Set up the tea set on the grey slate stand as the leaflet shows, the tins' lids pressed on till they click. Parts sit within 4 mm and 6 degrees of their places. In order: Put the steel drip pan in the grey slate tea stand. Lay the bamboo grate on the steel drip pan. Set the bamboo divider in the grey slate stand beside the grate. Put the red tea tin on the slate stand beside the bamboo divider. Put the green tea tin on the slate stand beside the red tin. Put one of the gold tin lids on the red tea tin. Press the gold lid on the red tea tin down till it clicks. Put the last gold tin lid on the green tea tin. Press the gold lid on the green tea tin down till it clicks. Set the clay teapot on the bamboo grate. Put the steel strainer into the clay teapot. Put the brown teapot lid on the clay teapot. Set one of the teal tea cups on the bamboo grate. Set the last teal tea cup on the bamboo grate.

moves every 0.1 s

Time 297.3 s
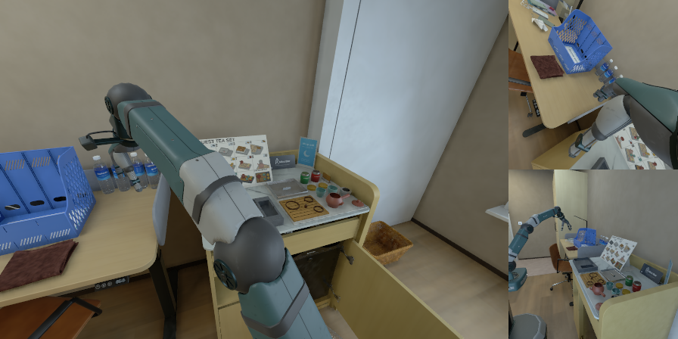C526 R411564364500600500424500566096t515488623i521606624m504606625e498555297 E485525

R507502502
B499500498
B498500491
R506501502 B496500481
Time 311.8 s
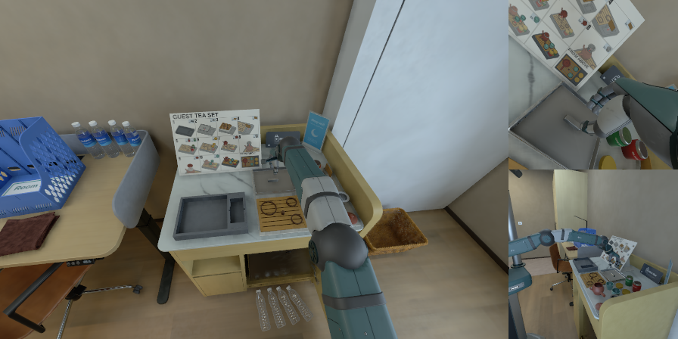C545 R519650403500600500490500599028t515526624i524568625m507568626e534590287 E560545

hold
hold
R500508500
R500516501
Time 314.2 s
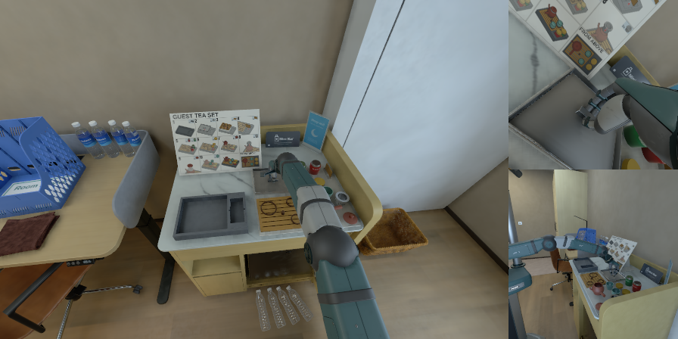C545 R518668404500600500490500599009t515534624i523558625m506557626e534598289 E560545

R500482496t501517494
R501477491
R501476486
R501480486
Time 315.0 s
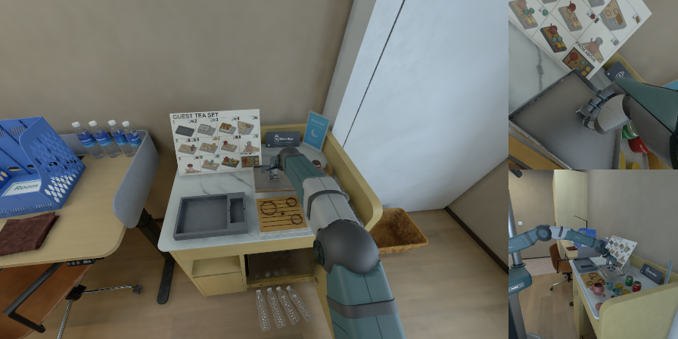C545 R519657398500600500490499599009t515534624i523558625m506557626e535583284 E560545

hold
R500499499 B497500500
B490500500
B478500500
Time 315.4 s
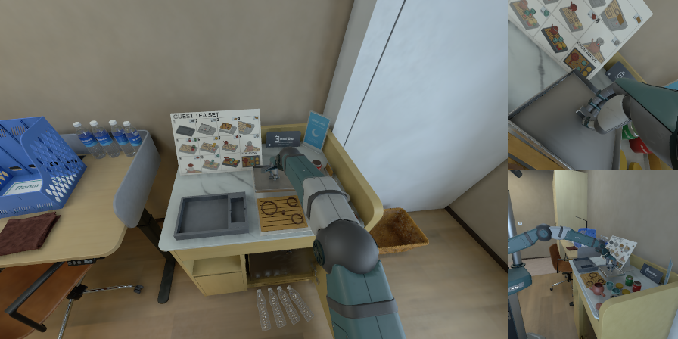C545 R518657398500600500490500599009t515534624i523558625m506557626e534583283 E560545

B466500499
B455500497
B447500497
B440500498
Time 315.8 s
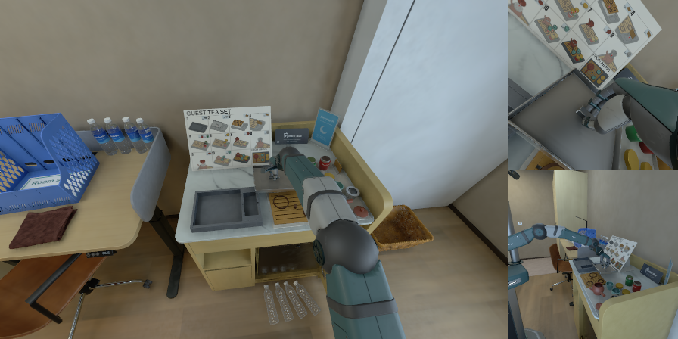C545 R518657398500600500490500599009t515534624i523558625m506557626e534583284 E560545

B435500500
B432500501
B431500501
B432500501
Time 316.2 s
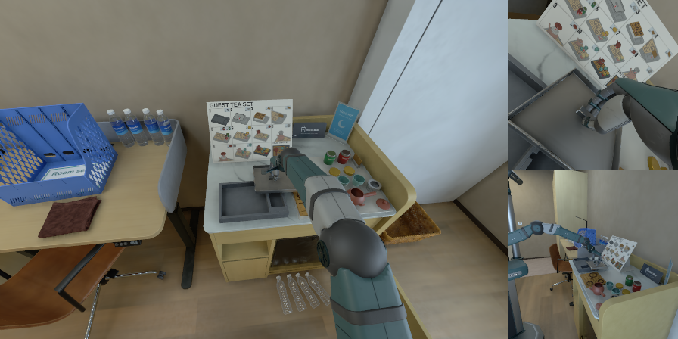C546 R522657391501600499490501599009t515534624i523558625m506557626e542576271 E560545

B435500500
B442500500
R506507495498499500500 B449500500
B459500500
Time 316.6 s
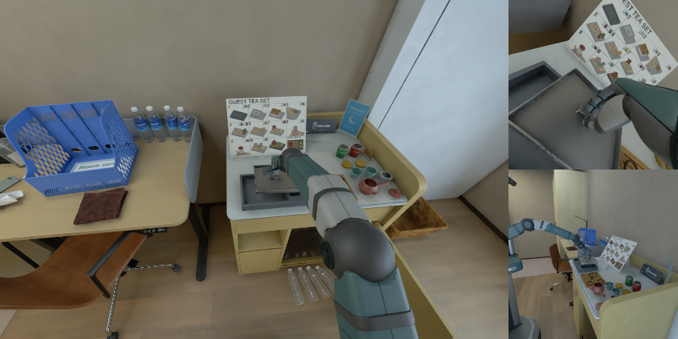C546 R521655392501600501490499599009t515534624i523558625m506557626e539575274 E560545

B469500500
B481500500
hold
hold
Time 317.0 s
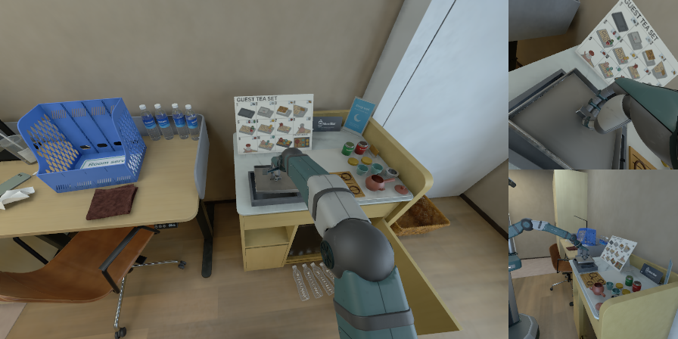C546 R521656391501600500490500599009t515534624i523558625m506557626e539575274 E560545

hold
hold
hold
hold
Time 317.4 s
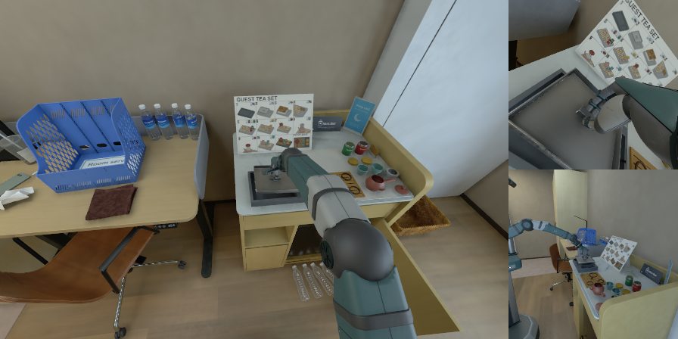C546 R521656391501600500490500599009t515534624i523558625m506557626e539575274 E560545

hold
Rt500517494m499490495
hold
hold
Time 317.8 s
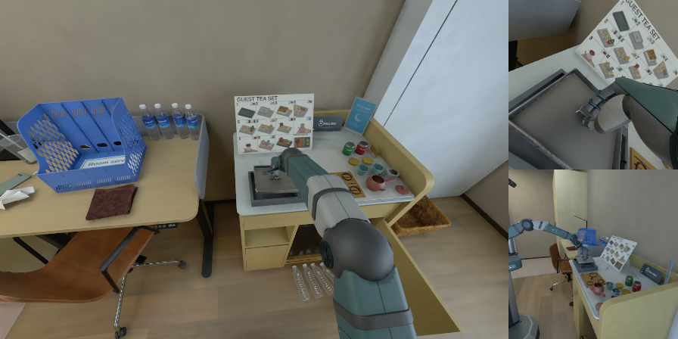C546 R521656391501600500490500599009t515534624i523558625m506557625e539575273 E560545

R507500496
hold
hold
hold
hold
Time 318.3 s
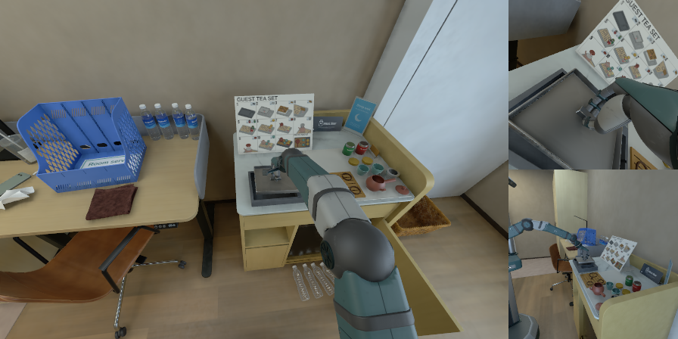C546 R521656391501600500490500599009t515534624i523558625m506557625e539575273 E560545

hold
R507500497
R509500496
R511500496
R511499496
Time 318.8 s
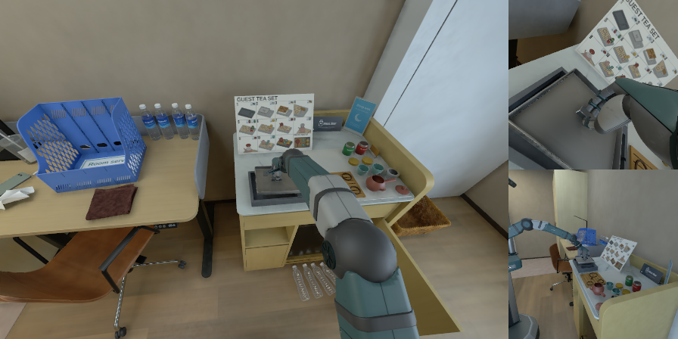C546 R522656390501600500490500599009t515534624i523558625m506557625e539575273 E560545

hold
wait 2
R506500498
R504500497
R502501495501498500500
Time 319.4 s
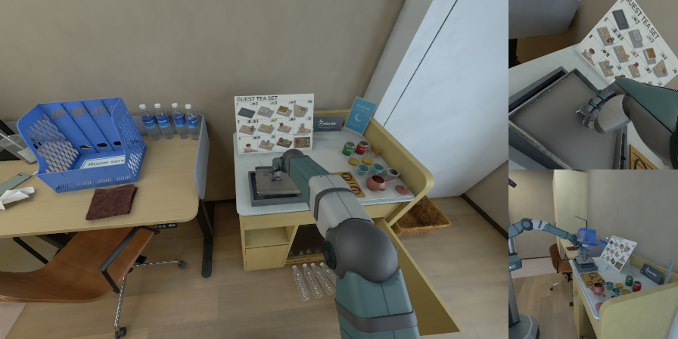C546 R522656390501600500490500599009t515534624i523558625m506557625e539574273 E560545

R501501494
R501500495501498500500
R501501496501498501500
R501501496501498500500
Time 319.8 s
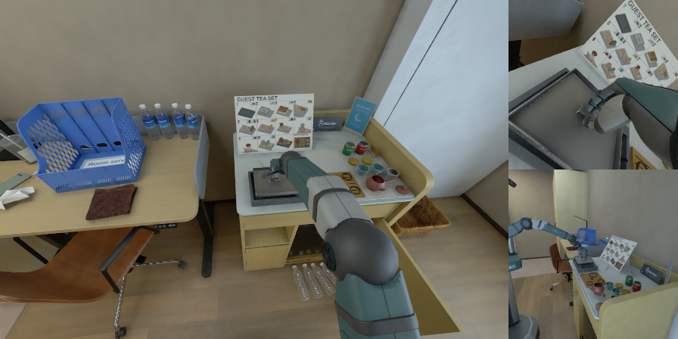C546 R520657389502600501487499599009t515534624i523558625m506557625e539573272 E560545

R501501495501498500500
R502501495
R504502497
R505503498t499517494
